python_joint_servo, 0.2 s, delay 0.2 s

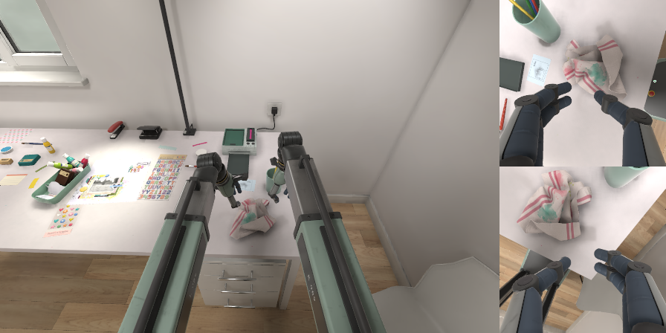R joints -7 96 146 0 -96 63, 608 -101 918, 0 0 -100, 57 -82 0, 34, tips 0 -26 146, 12 25 147, -12 25 147. L joints -4 91 90 16 -75 9, 624 68 890, 27 -28 -92, -96 -17 -22, 33, tips 0 26 146, 12 -24 147, -12 -24 147. Torso joints 597. Camera 44 2 1574, 74 2 -67, 3 -100 0
right.servo_j([-0.125, 1.670, 0.146, -0.004, -1.671, 1.092])
right.gripper.move(0.034)
right.move_thumb(0.000, -0.026, 0.146)
right.move_index(0.012, 0.025, 0.147)
right.move_middle(-0.012, 0.025, 0.147)
left.servo_j([-0.065, 1.588, 0.090, 0.278, -1.300, 0.163])
left.gripper.move(0.033)
left.move_thumb(0.000, 0.026, 0.146)
left.move_index(0.012, -0.024, 0.147)
left.move_middle(-0.012, -0.024, 0.147)
torso.move(0.597)

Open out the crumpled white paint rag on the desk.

right.servo_j([-0.171, 1.599, 0.156, -0.003, -1.601, 1.785])
right.gripper.move(0.035)
right.move_thumb(0.000, -0.027, 0.146)
left.servo_j([-0.079, 1.572, 0.092, 0.131, -1.440, 0.041])
left.move_index(0.012, -0.025, 0.147)
left.move_middle(-0.012, -0.025, 0.147)
